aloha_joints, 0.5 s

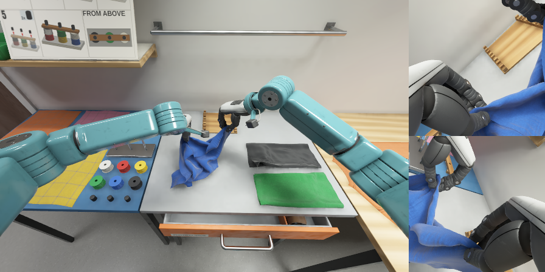R joints 72 28 -54 90 60 -67 3, 605 -81 907, 6 6 -100, 69 71 8, 0, tips 15 41 122, 21 55 124, 4 58 124. L joints 82 24 -81 98 33 -81 73, 592 66 870, 8 0 -100, -100 1 -8, 0, tips 16 -42 122, 20 -57 124, 4 -55 124. Torso joints 236. Base. Head 0 45. Camera 179 0 1293, 71 0 -71, 0 -100 0
[1.432, 0.423, -1.407, 1.715, 0.584, -1.410, 1.280, 0.00, 0.016, -0.042, 0.122, 0.020, -0.057, 0.124, 0.004, -0.055, 0.124, 1.251, 0.494, -0.946, 1.575, 1.055, -1.173, 0.060, 0.00, 0.015, 0.041, 0.122, 0.021, 0.055, 0.124, 0.004, 0.058, 0.124, 0.236, 0.000, 0.000, 0.000, 0.001, 0.785]

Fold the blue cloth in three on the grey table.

[1.476, 0.475, -1.363, 1.758, 0.598, -1.423, 1.242, 0.01, 0.017, -0.051, 0.119, 0.020, -0.048, 0.121, 0.004, -0.053, 0.123, 1.310, 0.461, -0.928, 1.670, 0.860, -1.282, 0.393, 0.00, 0.017, 0.051, 0.119, 0.020, 0.048, 0.122, 0.004, 0.055, 0.123, 0.236, 0.000, 0.000, 0.000, 0.003, 0.784]
